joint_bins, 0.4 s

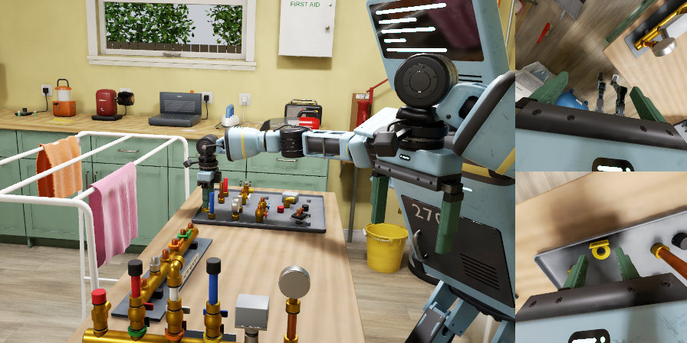R joints 90 81 -68 40 -88 83 -2, 350 -802 39, 0 0 -100, -64 -77 0, 49. L joints 133 39 -72 96 -75 115 -118, 487 210 323, 0 0 -100, 0 -100 0, 110. Torso joints 385. Base. Camera 984 629 556, -49 -84 -25, -87 50 4

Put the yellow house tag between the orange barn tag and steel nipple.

119 125 127 124 135 119 126 113 128 128 128 128 128 128 128 255 128 128 128 128
